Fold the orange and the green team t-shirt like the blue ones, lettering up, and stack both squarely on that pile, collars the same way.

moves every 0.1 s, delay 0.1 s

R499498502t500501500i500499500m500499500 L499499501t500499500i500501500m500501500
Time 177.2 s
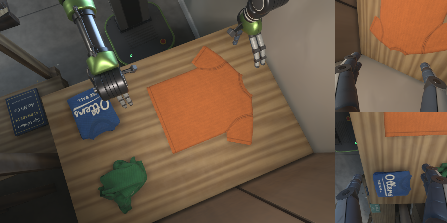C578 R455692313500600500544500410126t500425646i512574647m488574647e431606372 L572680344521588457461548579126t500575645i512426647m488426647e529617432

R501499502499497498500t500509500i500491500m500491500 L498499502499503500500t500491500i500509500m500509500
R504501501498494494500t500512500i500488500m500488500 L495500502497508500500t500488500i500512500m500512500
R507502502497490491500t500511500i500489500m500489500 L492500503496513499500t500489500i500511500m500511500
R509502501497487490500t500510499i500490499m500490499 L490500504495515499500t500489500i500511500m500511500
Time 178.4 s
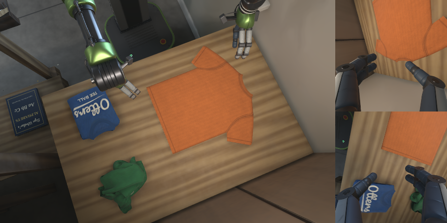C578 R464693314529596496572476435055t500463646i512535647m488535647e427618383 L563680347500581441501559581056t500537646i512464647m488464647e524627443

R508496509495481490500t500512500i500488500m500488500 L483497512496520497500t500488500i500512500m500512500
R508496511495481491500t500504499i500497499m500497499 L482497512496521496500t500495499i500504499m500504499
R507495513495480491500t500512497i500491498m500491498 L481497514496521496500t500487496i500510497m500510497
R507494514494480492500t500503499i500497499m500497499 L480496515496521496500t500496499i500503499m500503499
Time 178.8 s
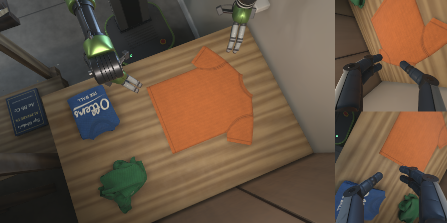C578 R467692317539592499581465453034t500474645i512526646m488526646e425623388 L557679350490578439522562575034t500526645i512474646m488474646e521631449

R507494515494479492500t500511497i500491498m500491498 L480496517496521496500t500489497i500508498m500508498
R507493517494479493500t500499501i500499501m500499501 L479497518497522495500t500503501i500498501m500498501
R506493518494478493500t500504500i500497500m500497500 L479496519497522494500t500497500i500503500m500503500
R505492519494477494500t500511497i500492498m500492498 L479496519497523494500t500506502i500497502m500497502
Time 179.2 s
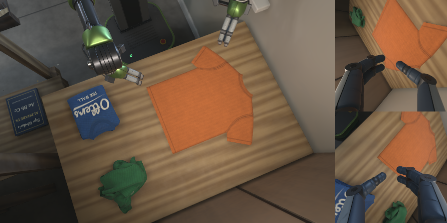C578 R469690322547588503586455476024t500480644i512521646m488521646e423627395 L550678355479577440542563565026t500521644i512478645m488478645e517634455

R504492520494477494500t500497501i500501501m500501501 L478496521498523494500
R504491521493477495500 L477496521498523494500
R504491523493476495500 L477495522498524494500i500499500m500499500
R503491524493476496500 L477495523498524493500
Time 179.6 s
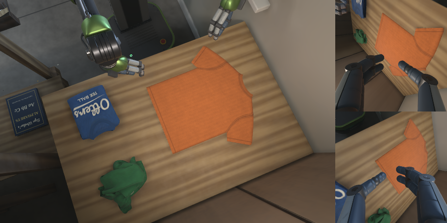C578 R471688328550586509586449502025t500478645i512521647m488521647e420632402 L543677362469577445562561550031t500525645i512476647m488476647e513637462

R502490525493475496500 L477495525498524493500
R502489526493475497500i500501500m500501500 L477495526499524492500
R501489527493475498500 L477495527499524492500
R500489527493475498500 L478494527499524492500
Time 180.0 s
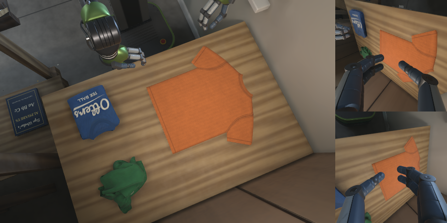C578 R471685336550585517580448529028t500477645i512522647m488522647e418635409 L535675370462580453578555531032t500525645i512476647m488476647e510639469

R499489527493475499500 L478494527499524492500
R498489528492475499500 L479494528499524492500
R497489528492475500500 L480494528500524491500
R496488528492475500500 L481493528500524491500
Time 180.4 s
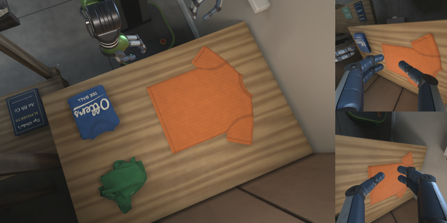C578 R471681345545586523568450554028t500477645i512522647m488522647e416638417 L528674379458583463588548508032t500525645i512476647m488476647e506641476

R496487528492475501500 L481493529500524490500
R495487527492475501500 L482493529500524490500
R494487527491475502500 L483492529500524490500
R494487526491475502500 L485491529500524490500
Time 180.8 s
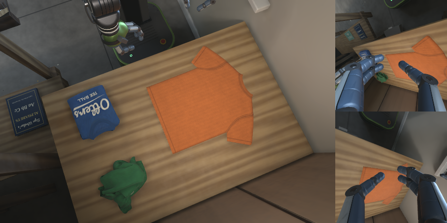C578 R469677354537589526550457575028t500477645i512522647m488522647e413640424 L522672388459588474591537484032t500525645i512476647m488476647e503642483

R492487526491475502500 L486491529500523490500
R492486525491476503500 L487491528501523489500
R491485524491476503500 L488490528501522489500
R491485524491477504500 L490490527501522489500
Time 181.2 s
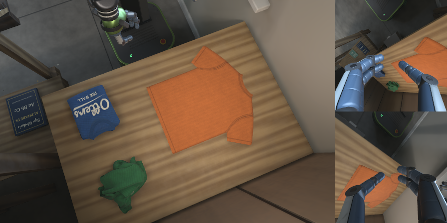C578 R466673362527593525528467590028t500477645i512522647m488522647e409641431 L518669397465593485588527461032t500525645i512476647m488476647e501642491

R490485522491477504500 L491489527500522489500
R490484521490478504500 L493489526500522489500
R490484520490478504500 L493488526500521489500
R490483519490479504500 L495487524501520489500
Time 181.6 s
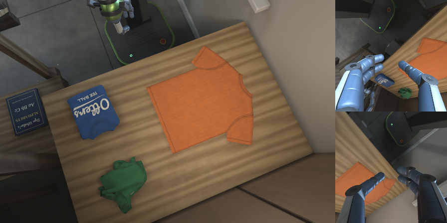C578 R463668368517596521506478597028t500477645i512522647m488522647e405642437 L516666405474596493578516440032t500525645i512476647m488476647e499642498

R489483518490479505500 L496487524501520489500
R489483517490480505500 L496487523501520489500
R489482516490481505500 L497486522500519489500
R489482515490481505500 L498486521500518489500
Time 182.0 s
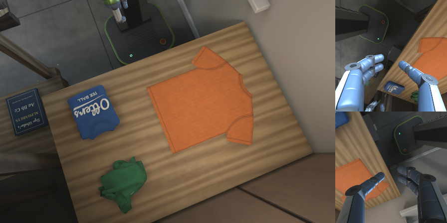C578 R460663373508599512484489598028t500477645i512522647m488522647e400642442 L515662413486599498565508424032t500525645i512476647m488476647e498641505

R488481514490482505500 L499485520500518488500
R488481513490482505500 L500485520500517488500
R491484510492486504500 L500487516500514491500
R494490507
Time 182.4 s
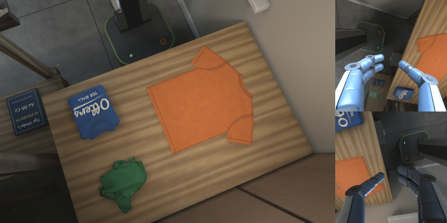C578 R456657377501600502465499594028t500477645i512522647m488522647e396642447 L515657419498600500550501413032t500525645i512476647m488476647e499639511

hold
hold
hold
B501500500
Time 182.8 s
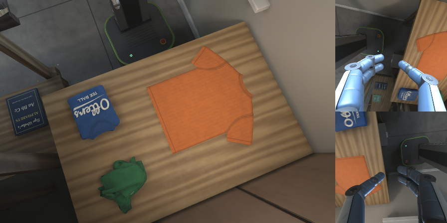C578 R455656378500600500463500593028t500477645i512522647m488522647e395641447 L515656420500600500547500412032t500525645i512476647m488476647e498639512

B507500500
R500499501 B519500500
B532500500
L502501495501500500500 B543500499
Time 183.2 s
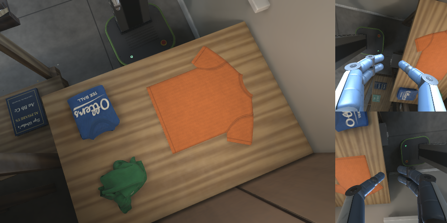C578 R457655374500600500463501593028t500477645i512522647m488522647e398641441 L517656416500600499547499412032t500525645i512476647m488476647e501639506

B551500499
B557500499
B558500500
B555500500
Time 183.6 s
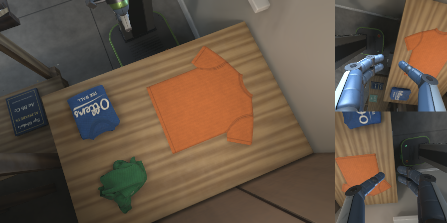C578 R468656351500600500463499593028t500477645i512522647m488522647e408641421 L528656393500600500547501412032t500525645i512476647m488476647e511639485

B549500500
L498499505 B541500499
B530500500
B517500500
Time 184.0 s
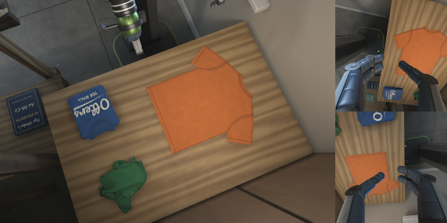C578 R476656335500600501463499593028t500477645i512522647m488522647e415641406 L536656377500600501547501412032t500525645i512476647m488476647e519639470

hold
hold
hold
hold
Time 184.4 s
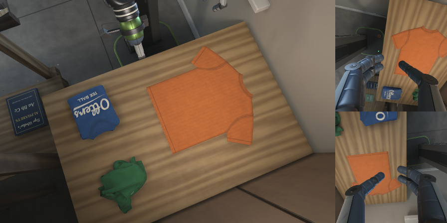C578 R476656335500600500463500593028t500477645i512522647m488522647e416641405 L536656377500600500547500412032t500525645i512476647m488476647e520639469

hold
hold
hold
hold
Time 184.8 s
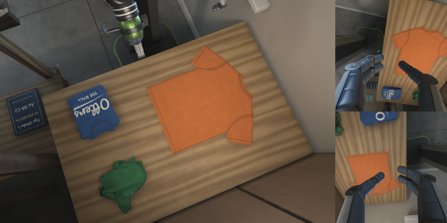C578 R476656334500600500463500593028t500477645i512522647m488522647e416641404 L536656376500600500547501412032t500525645i512476647m488476647e520639468

hold
hold
R499500502 L499500502
R500503500e500504500 L500503500e500504499
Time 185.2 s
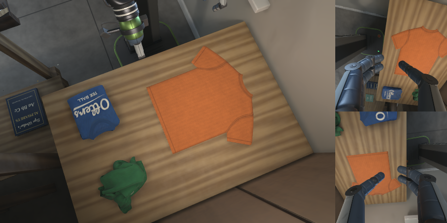C578 R476656335500600500463500593028t500477645i512522647m488522647e416641404 L536656377500600500547500412032t500525645i512476647m488476647e520639469

R500508500e500509500 L500508500e500509499
R500514500e500515500 L500514500e500515499
R500520501e500521500 L500520501e500521500
R499525501e500525500 L499525501e500525501
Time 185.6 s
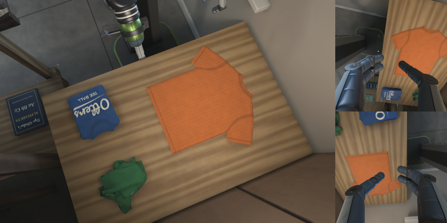C578 R476660334500600500463500593028t500477645i512522647m488522647e416645404 L536660376500600500547500412032t500525645i512476647m488476647e520643469

R499530501e499527501 L499531501e500527502
R499534501e498528502 L499534501e500527503
R500532501e498528502 L500532501e500528502
R500530501e499528501 L500529501e500528501
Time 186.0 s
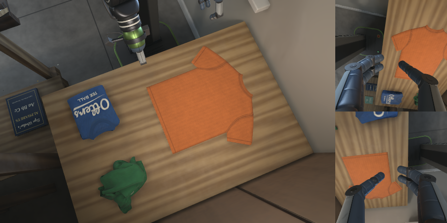C578 R476670335500600500463500593028t500477645i512522647m488522647e415654405 L536671377500600500547500412032t500525645i512476647m488476647e520652469

R500527501e500528500 L500527501e500528500
R499527501e500528500 L499527501e500528500
R499528501e500528500 L499528501e500528500
R499527501e500528500 L499527501e500528499
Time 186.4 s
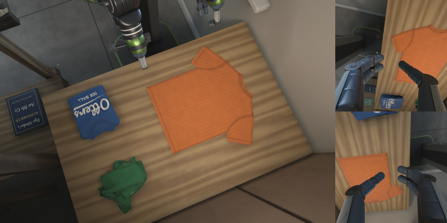C578 R476679335500600500463500593028t500477645i512522647m488522647e415663405 L536680377500600500547500412032t500525645i512476647m488476647e519661469

R500528501e500528500 L500528500e500528500
R500527501e500528500 L500527500e500528499
R500528500e500528500 L500528500e500528500
R499527500e500528500 L499527501e500528500
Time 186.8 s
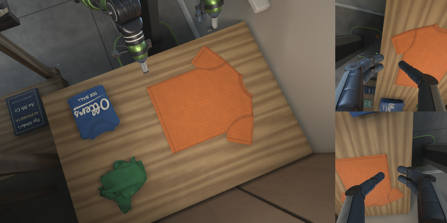C578 R476688335500600500463500593028t500477645i512522647m488522647e415672405 L536689376500600500547500412032t500525645i512476647m488476647e519670469

R499526500e501528500 L499526501e500528500
R499527501e500528500 L499527501e500528500
R500528501e500528500 L500528501e500528500
R500529501e500528500 L500529501e500528500
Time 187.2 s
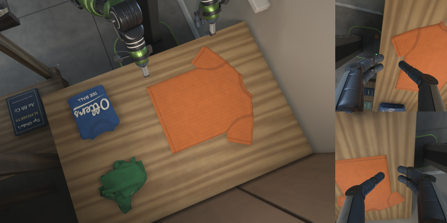C578 R476697334500600500463500593028t500477645i512522647m488522647e415681405 L536698376500600500547500412032t500525645i512476647m488476647e520679469

R500528501e500528500 L500528501e500528500
R500527501e500528500 L499527501e500528500
R499526501e500528500 L499526501e500528499
R499526501e500528500 L499526501e500528499
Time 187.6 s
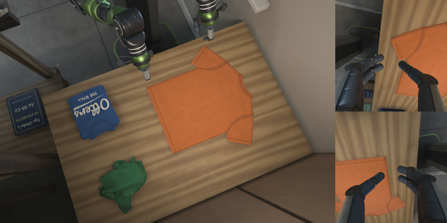C578 R476706335500600500463500593028t500477645i512522647m488522647e415690405 L536707377500600500547500412032t500525645i512476647m488476647e519688469

R499527501e500528500 L500527501e500528500
R500527501e500528500 L500527500e500528500
R500527501e500528500 L500527500e500528500
R500525500e501528499 L500525500e500528499
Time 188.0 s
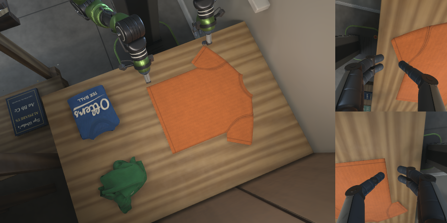C578 R476715335500600500463500593028t500477645i512522647m488522647e415699405 L536715376500600500547500412032t500525645i512476647m488476647e519697469

R500522500e502528498 L500522501e500528497
R500517500e503525497 L499517501e500525497
R500512501e502517498 L499512501e500518498
hold
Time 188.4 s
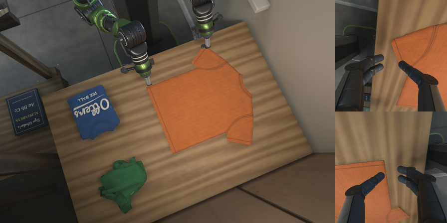C578 R476722334500600500463500593028t500477645i512522647m488522647e416707404 L536722376500600500547500412032t500525645i512476647m488476647e520705468

hold
hold
R501503497 L502503498
R504506494 L504506494
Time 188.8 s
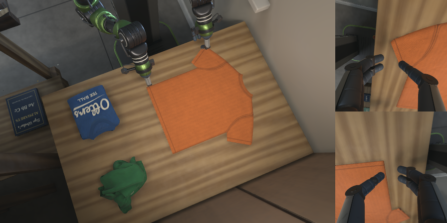C578 R476722335500600500463500593028t500477645i512522647m488522647e416708404 L536722376500600500547500412032t500525645i512476647m488476647e520705468

R507510490 L506510490
R509513488 L507512488
R509514487 L507514487
R508515488 L507515488
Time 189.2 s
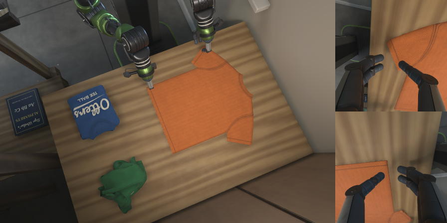C578 R479726331500600501463499593028t500477645i512522647m488522647e418708402 L538726373500600500547501412032t500525645i512476647m488476647e519706466

R507516490 L506516490
R506517491 L505517492
R505516494 L504516494
R504515496 L503515496
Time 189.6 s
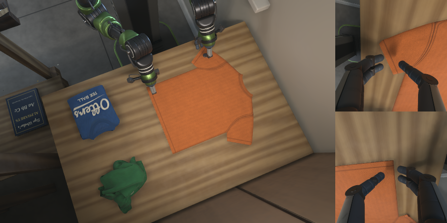C578 R481731327500600501463499593028t500477645i512522647m488522647e419708401 L540731370500600501547501412032t500525645i512476647m488476647e519706464

R502512498 L502512497
R501510499 L501510499
R500507500 L500506500
hold
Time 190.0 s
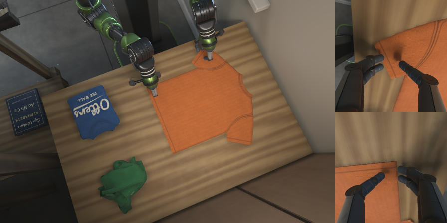C578 R482735327500600500463500593028t500477645i512522647m488522647e419708401 L541735369500600500547501412032t500525645i512476647m488476647e519706465

L499501501
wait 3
R499499501
hold
L499499501
R499499501
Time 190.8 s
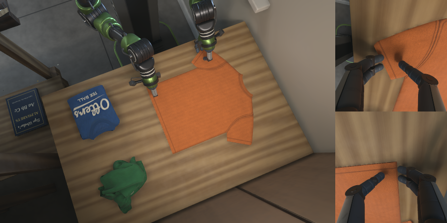C578 R482735327500600500463500593028t500477645i512522647m488522647e419708402 L541735369500600500547500412032t500525645i512476647m488476647e519706465

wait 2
R500500501 L500500501
R500501501 L500501501
R500502501 L500502501
R500503501 L500503501
R499503501 L499503501
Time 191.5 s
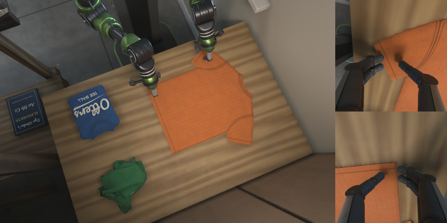C578 R482736327500600500463500593028t500477645i512522647m488522647e419708402 L541736369500600500547500412032t500525645i512476647m488476647e519706465

R499503501 L499504501
R499503501 L499504501
R500503500 L500504501
R500503500 L500503501
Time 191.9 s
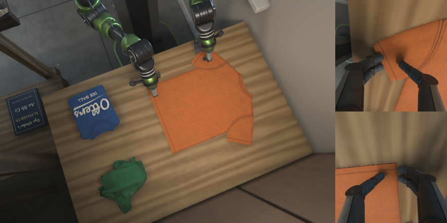C578 R482737327500600500463500593028t500477645i512522647m488522647e418708402 L541737369500600500547500412032t500525645i512476647m488476647e519706466

R500503500 L500503501
R500504501 L500504501
hold
R500503501500499500500t500499501 L500503501
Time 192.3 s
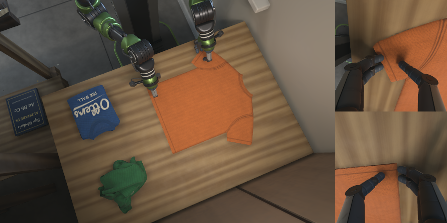C578 R482738327500600500463500593027t500477645i512522647m488522647e418708402 L541738369500600500547500412032t500525645i512476646m488476647e519706466

hold
Lt500500501i500500501
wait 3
Rt500503501i500495500m500495500 L500503500t500496500i500504500m500504500
R500503500t500504501 Lt500495500i500505500m500505500
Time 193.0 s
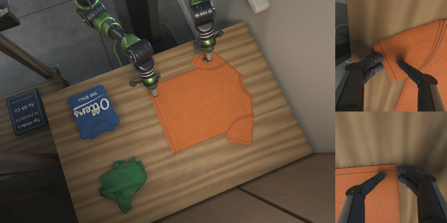C578 R482738327500600499462501593027t500478645i512522647m488522647e418708403 L541737369500600500547500412031t500525646i512476647m488476647e519706466

Rt500505500i500495500m500495500 L501503499t500494500
R500503499t500506500i500495500m500495500 L501503498t500495500i500505500m500505500
R500503499t500506500i500495500m500495500 L501502498t500495500i500504500m500505500
R501503498i500495500m500495500 L501502498t500495500i500504500m500505500
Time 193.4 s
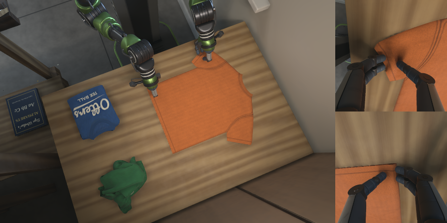C578 R482738326500600499462501593016t500483645i512516647m488516647e418708402 L541737368500600500547500412020t500519646i512482646m488482647e519706465

Rt500505500i500494500m500494500 L501503498t500495500i500504500m500505500
R501502499t500505500i500494500m500494500 L501503498t500495500i500504500m500505500
R500502499t500505500i500494500m500494500 L501502498t500495500i500504500m500505500
R500503498t500504500i500494499m500494499 L501502498t500495500i500504501m500505500
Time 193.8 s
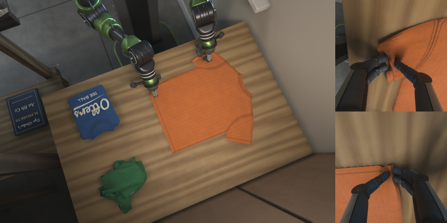C578 R482738325500600499462501593004t500489645i512509647m488509647e419708401 L542738367500600500547500412009t500514645i512486646m488488647e519706464

R500503498t500505500i500494499m500494499 L502502498t500495500i500504501m500505500
Ri500494500m500494500 Lt500495500i500504500m500505500
Rt500499500 L501503499t500495500i500505500m500506500
Rt500501500i500498499m500498499 L500503500t500495500i500505500m500506500
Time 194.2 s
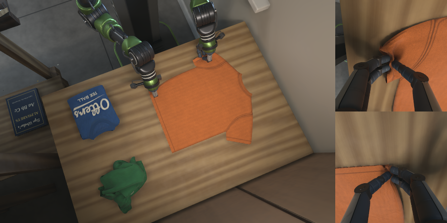C578 R483737325500600500462500593000t500492646i512506648m488506648e420708401 L542737366500600500547500412000t500508645i512491646m488492647e519707463

R499503500t500511495i500491495m500491495 Lt500499500i500505500m500507499
Rt500519491i500485492m500485492 Li500505500
R500502500t500524487i500481490m500481490 L500503501t500500499i500506499m500503498
Li500506499
L500502500t500494497i500504498m500507497
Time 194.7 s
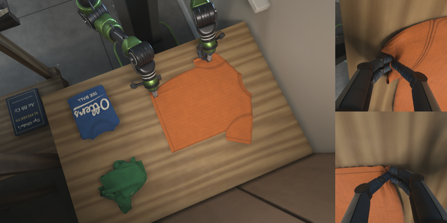C578 R483738325500600500462500593000t500493645i512504647m488504647e420708401 L542737366500600500547500412000t500509646i512495647m488494647e519707463

Lt500485493i500510495m500514494
Lt500477488i500516491m500520490
R499502501 Lt500476486i500517490m500521489
Li500517491
Lt500477487
hold
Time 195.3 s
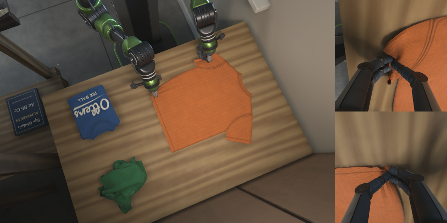C578 R483738325500600500462500593000t500493645i512504647m488504647e420708401 L542737366500600500547500412000t500508645i512496646m488495647e519707463

R499500500501501501500 L500497500501500500500
R500497499503501502500 L501490497503500501500
R501494497505501502500 L503482494505500501500
R501491496506500502500 L504477490506500502500
R501489495507500502500 L505475488506500502500
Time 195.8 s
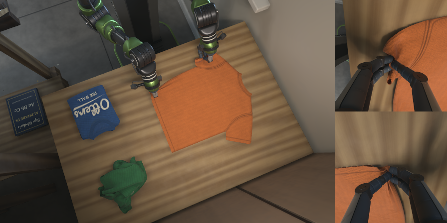C578 R483736324498600504463496593000t500493645i512504647m488504647e422708398 L543733365499600504547504412000t500508645i512496646m488495647e520708457

R502489494506500503500 L505476487506500503500
R503489494506500503500 L506477485506500503500
R503490493506500503500 L507478483506500503500
R503490492506500503500 L508479481507500502500
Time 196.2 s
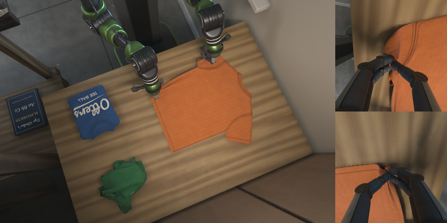C578 R484733322495599511463488592000t500493645i512504647m488504647e427708392 L545726360495599511547512412000t500508645i512496646m488495647e523708444

R503491491507500503500 L508480480507500502500
R503492491506500503500 L508482478506500502500
R504492491506500502500 L509483477506500503500
R504493491506500502500 L509486476506500503500
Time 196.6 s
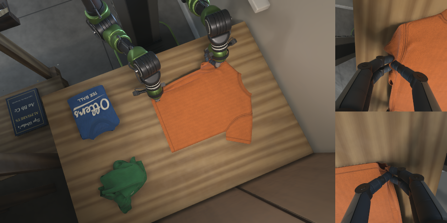C578 R485730319492598518464480591000t500493645i512504647m488504647e433707386 L548720353493598518546519413000t500508645i512496646m488495647e526707430

R504493490506500502500 L510487475506500502500
R504495489506500503500 L510490475506500502500
R504496489506500503500 L511492474506500502500
R504497491505500502500 L509495479505500502500
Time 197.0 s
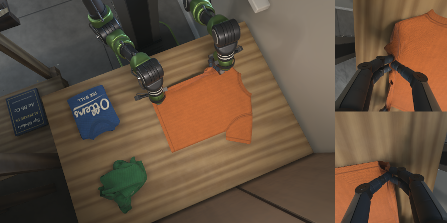C578 R486729316489596525464473589000t500493645i512504647m488504647e437705380 L551717345490596525546527415000t500508645i512496646m488495647e530703417

L506497486
hold
hold
R499499501500500500500
